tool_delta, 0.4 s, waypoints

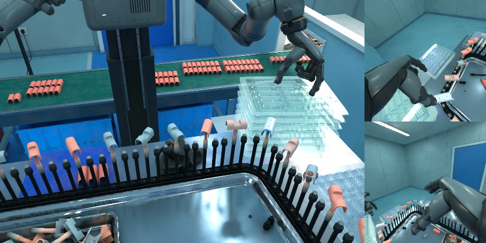R -220 141 546, 74 66 11, 44 -35 -83, 96, tips 17 -13 122, 29 106 123, 6 107 125, -18 107 121. L 300 404 687, -29 93 -25, -95 -23 22, 51, tips 16 0 124, 28 -91 125, 6 -44 75, -13 -40 67. Camera 743, 0 61 79, 100 0 0

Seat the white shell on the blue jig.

done
